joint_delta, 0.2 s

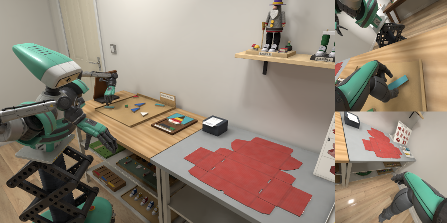R joints 47 117 -11 138 99 -61 44, 404 -290 226, 0 0 -100, 100 0 0, 96, tips 15 -12 123, 21 106 124, 4 106 125, -13 107 122, -28 104 102. L joints 80 119 -90 73 127 -105 -145, 128 646 52, -1 1 -100, 11 99 1, 21, tips 15 -22 124, 15 -72 125, 6 -44 74, -10 -40 66, -21 -39 60. Torso joints 174. Base. Camera 752 -1092 725, -8 92 -39, 100 8 -3

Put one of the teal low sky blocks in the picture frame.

R499500501500500500500500 L503489475492501518487499t500499500i500500500m500501500r500500499l500500500 B500500500
